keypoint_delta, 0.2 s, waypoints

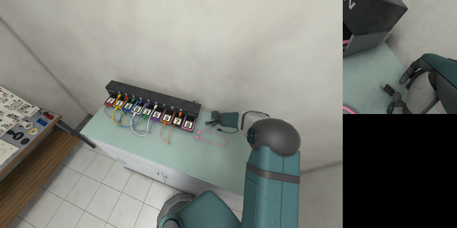R 287 766 468, 4 100 -1, 12 0 99, 12, tips 17 28 106, 17 66 108, 6 44 74. Base. Head 60 55. Camera 784, 0 82 57, 100 0 0

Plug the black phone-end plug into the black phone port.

R497524500501500507500500496t501505500i501495500m500500500 B500500500
